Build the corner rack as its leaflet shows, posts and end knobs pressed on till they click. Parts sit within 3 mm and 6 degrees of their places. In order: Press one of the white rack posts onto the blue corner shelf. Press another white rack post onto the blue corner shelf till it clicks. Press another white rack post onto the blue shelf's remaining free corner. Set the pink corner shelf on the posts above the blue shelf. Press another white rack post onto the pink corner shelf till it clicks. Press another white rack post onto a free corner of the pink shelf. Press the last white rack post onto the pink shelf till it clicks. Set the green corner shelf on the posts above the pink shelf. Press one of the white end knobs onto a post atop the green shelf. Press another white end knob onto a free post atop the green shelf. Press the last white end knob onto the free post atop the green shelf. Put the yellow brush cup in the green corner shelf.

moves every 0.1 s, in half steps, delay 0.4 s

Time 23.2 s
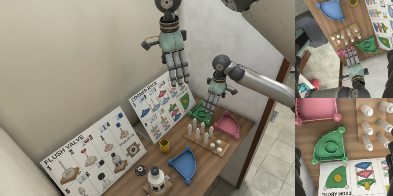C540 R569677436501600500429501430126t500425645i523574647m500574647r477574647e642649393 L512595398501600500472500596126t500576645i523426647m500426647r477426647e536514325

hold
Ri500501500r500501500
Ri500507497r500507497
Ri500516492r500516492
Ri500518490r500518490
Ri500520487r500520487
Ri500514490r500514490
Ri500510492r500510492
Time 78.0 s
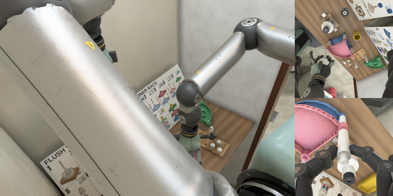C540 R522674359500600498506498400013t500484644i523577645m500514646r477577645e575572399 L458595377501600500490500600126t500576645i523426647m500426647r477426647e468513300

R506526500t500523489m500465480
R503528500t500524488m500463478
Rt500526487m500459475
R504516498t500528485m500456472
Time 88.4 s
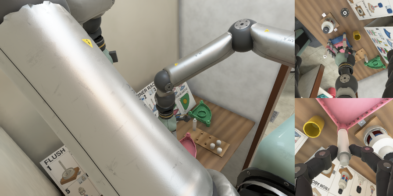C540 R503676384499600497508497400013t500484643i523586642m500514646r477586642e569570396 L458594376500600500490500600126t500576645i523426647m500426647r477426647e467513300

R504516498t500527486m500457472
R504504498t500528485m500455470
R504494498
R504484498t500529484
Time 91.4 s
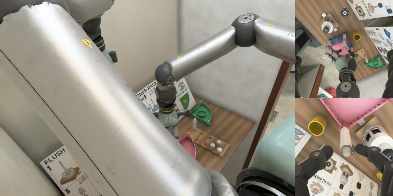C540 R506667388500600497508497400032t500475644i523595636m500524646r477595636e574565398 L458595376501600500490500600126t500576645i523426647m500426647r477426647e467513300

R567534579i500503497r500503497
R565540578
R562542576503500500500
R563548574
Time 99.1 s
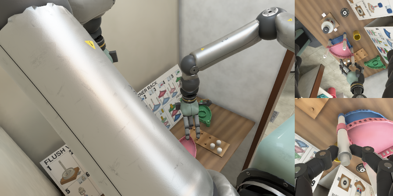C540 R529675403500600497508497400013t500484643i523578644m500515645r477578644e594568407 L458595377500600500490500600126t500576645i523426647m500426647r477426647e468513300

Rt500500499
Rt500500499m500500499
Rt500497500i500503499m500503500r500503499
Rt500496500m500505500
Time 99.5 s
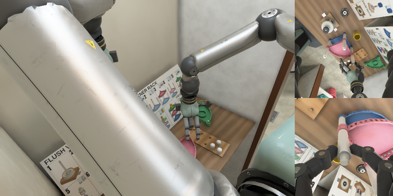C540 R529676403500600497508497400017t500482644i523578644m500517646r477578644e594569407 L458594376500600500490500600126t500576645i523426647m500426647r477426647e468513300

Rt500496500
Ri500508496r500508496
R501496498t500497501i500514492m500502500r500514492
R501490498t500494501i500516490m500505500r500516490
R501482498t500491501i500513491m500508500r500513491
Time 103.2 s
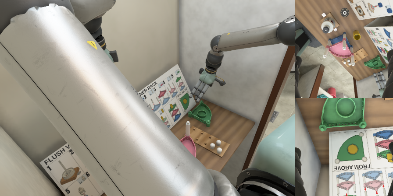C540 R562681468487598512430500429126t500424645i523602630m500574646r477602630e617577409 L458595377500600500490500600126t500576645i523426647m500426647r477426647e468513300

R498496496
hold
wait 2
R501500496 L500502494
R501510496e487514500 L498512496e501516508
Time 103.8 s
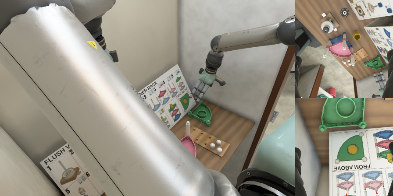C540 R562681468487598512430500429126t500424645i523602630m500574646r477602630e617577409 L458595377500600500490500600126t500576645i523426647m500426647r477426647e468513300

R501526496e487530500 L500528497e502532510
R500540497e487544500 L500540497e502544510
R500548497e487550500 L500550497e499550507
R500546497e487550500 L501548496e499548507
R498538496e490546499 L501540496e502544507
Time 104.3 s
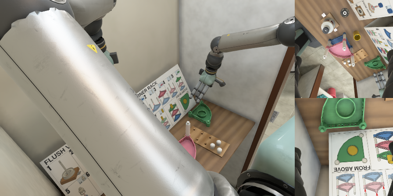C540 R562685468488598512430500429126t500424645i523602630m500574646r477602630e617580409 L458598377500600500490500600126t500576645i523426647m500426647r477426647e467516300

R500536494e490544499 L501536496e504544508
R501534496e490542499 L501536496e504542508
R501536496e490542499 L501538496e504542508
R500534497e490542499 L498536496e504542508
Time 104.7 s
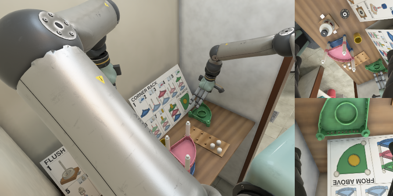C540 R562695468488598512430500429126t500424645i523602630m500574646r477602630e616590409 L458609377500600500490500600126t500576645i523426647m500426647r477426647e467526300

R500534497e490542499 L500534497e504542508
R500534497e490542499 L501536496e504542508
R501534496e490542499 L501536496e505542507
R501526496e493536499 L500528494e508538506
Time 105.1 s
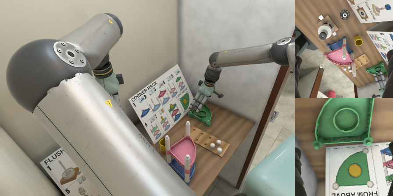C540 R562704468488598512430500429126t500424645i523602630m500574646r477602630e616598409 L458617377500600500490500600126t500576645i523426647m500426647r477426647e467535300

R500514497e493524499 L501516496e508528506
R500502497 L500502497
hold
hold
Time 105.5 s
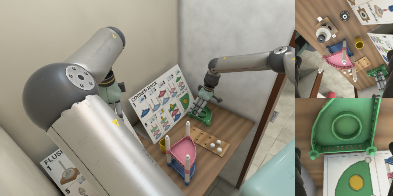C540 R562712468488598512430500429126t500424645i523602630m500574646r477602630e617606409 L458625377500600500490500600126t500576645i523426647m500426647r477426647e467543300

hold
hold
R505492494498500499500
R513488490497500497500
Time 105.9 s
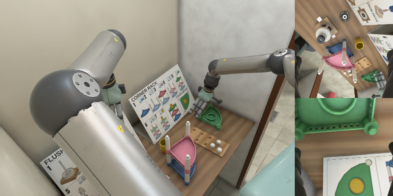C540 R562712468487598512430500429126t500424645i523602630m500574646r477602630e617607409 L458625377500600500490500600126t500576645i523426647m500426647r477426647e468544300

R528492479494500492500
R541500469488500487500
R545504468486500486500
R541506469488500487500
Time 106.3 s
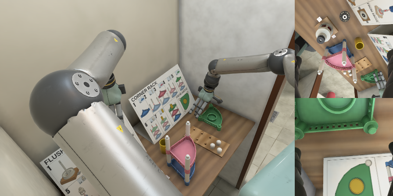C540 R563711467488599511430500429126t500424645i523602630m500574646r477602630e618606409 L458625377500600500490500600126t500576645i523426647m500426647r477426647e468544300

R532506475489498491500
R518502484
R508500491498500499500 L501500496
R502498494
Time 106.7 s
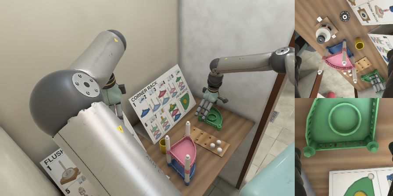C540 R572712461498600502430500429126t500424645i523602630m500574646r477602630e618605409 L458625377500600500490500600126t500576645i523426647m500426647r477426647e468544300

hold
hold
R500512497
R501526498501502498500
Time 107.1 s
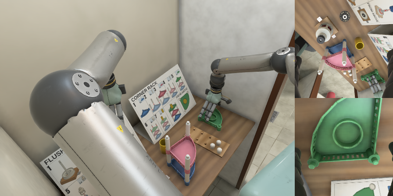C540 R575713459500600500430499428126t500424645i523602630m500574646r477602630e619606409 L458625377500600500490500600126t500576645i523426647m500426647r477426647e468544300

R501536498
R500538497
R501530496
R500518497
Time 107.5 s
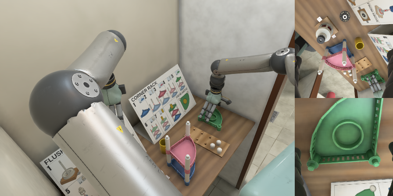C540 R575716459500600500430500429126t500424645i523602630m500574646r477602630e618607409 L458625377500600500490500600126t500576645i523426647m500426647r477426647e468544300

R498508496
hold
R500498497
Rt500502500m500497501
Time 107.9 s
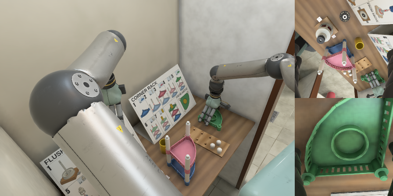C540 R575723459500600500430500429126t500424645i523602630m500574646r477602630e616612409 L458625377500600500490500600126t500576645i523426647m500426647r477426647e468544300

Rt500505500m500494501
Rt500508499m500491500
Rt500510499m500490500
Rt500505501i500499501m500491502r500499501
Rt500513504i500495504m500476504r500495504
Rt500524505i500494505m500459503r500494505
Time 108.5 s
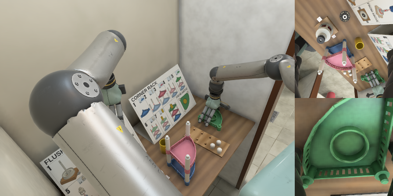C540 R575723459500600500430500429124t500428646i523602630m500570647r477602630e615612409 L458625377500600500490500600126t500576645i523426647m500426647r477426647e468544300

Rt500528504i500494505m500457501r500494505
R503496497t500530502i500494505m500456499r500494505
R503480497i500494505r500494505
R500458497i500493505r500493505
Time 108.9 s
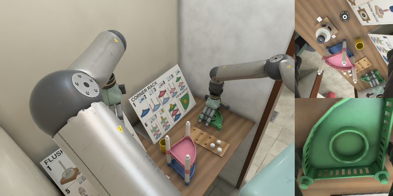C540 R575723459500600500430500429114t500432646i523600632m500564648r477600632e616612409 L458625377500600500490500600126t500576645i523426647m500426647r477426647e468544300

R498428496m500455499
R501404496e515442504
R501390496i500497502r500497502e516438503
R498386493e514444499
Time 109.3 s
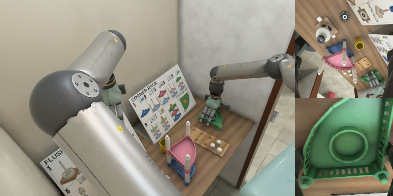C540 R575720459500600500430500429112t500434646i523593637m500564648r477593637e617610409 L458625377500600500490500600126t500576645i523426647m500426647r477426647e468544300

R490390484e508448496
R482396475e504450495
R471404457500502500500e498440493
R459416440500504500500e492436491
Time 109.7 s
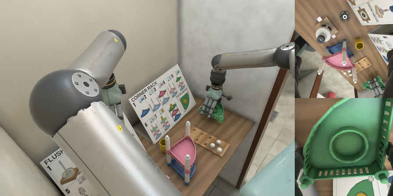C540 R575700459500600501430500429112t500434646i523588641m500564648r477588641e623597409 L458625377500600500490500600126t500576645i523426647m500426647r477426647e468544300

R452432426498506499500e485444490
R446446421498508499500e478448489
R440454413498508499500e471458491
R440464413498506499500e468464491
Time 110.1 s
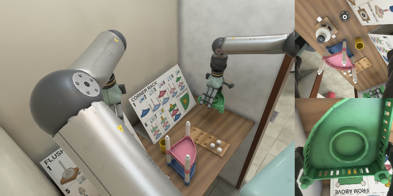C540 R570678452500600501429500430112t500434645i523587641m500563648r477587641e626583407 L458625377500600500490500600126t500576645i523426647m500426647r477426647e468544300

R438470412500506500500e461464491
R441472411500506500500e460474492
R440472410499506502500e454480493
R437472410499508502500e446468486
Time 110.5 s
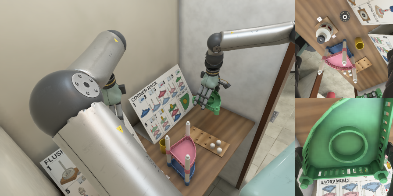C540 R558667435501600501425501434112t500434646i523587641m500563648r477587641e621573405 L458625377500600500490500600126t500576645i523426647m500426647r477426647e468544300

R437474410499508502500e442466482
R438476409498506499500
R440478410498506499500
R440486413499506502500
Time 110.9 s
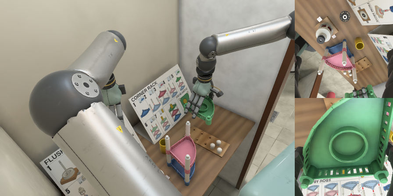C540 R544661416500600501422501437112t500434646i523587641m500563648r477587641e612566402 L458625377500600500490500600126t500576645i523426647m500426647r477426647e468544300

R445500420
R454514430e439504485
R470524454
R487524478500500500500
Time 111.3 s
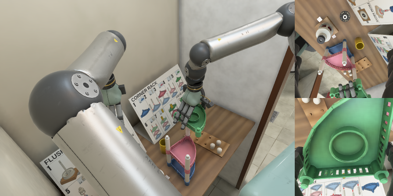C540 R530656396501600501419501442112t500434646i523587641m500563648r477587641e599563399 L458625376500600500490500600126t500576645i523426647m500426647r477426647e468544300

R498514493
hold
hold
hold
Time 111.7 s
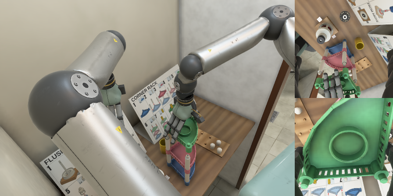C540 R521660384501600501418501442112t500434646i523587641m500563648r477587641e589564397 L458625376501600500490500600126t500576645i523426647m500426647r477426647e468544300

hold
hold
R503498500
hold
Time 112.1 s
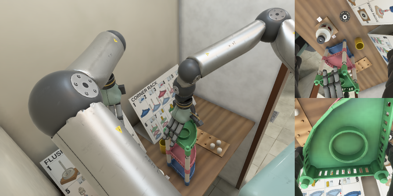C540 R521662383500600500418501442112t500434646i523587641m500563648r477587641e589565397 L458625377500600500490500600126t500576645i523426647m500426647r477426647e468544300

R503500500
hold
hold
hold
R503506497500502503500
